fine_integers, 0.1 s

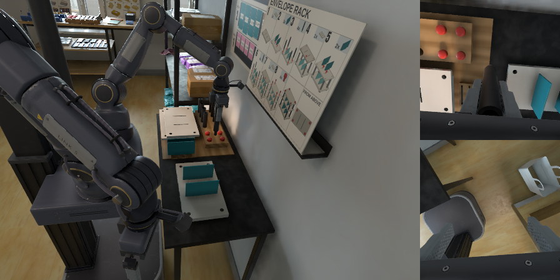R 209 -451 242, 0 0 -100, -33 -95 0, 110. L 506 133 234, 0 1 -100, 1 -100 -1, 24. Base. Camera 250 -751 772, 21 78 -59, 98 -19 9
20857,-45081,24158,-30965,5186,-29,11000,50619,13291,23371,-31361,-196,-16,2444,0,0,0

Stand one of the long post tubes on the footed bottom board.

20851,-45069,24154,-30960,5185,-31,11000,49514,8002,24243,-31390,-180,6,30,-6,10,1
